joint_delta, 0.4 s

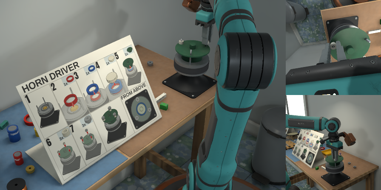R joints 39 -21 117 0 85 -53, 353 -238 180, -1 0 -100, -24 97 0, 17. Base. Camera -501 712 818, 65 -50 -58, -61 -79 0

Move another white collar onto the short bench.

R444494471500536540492 B500500500
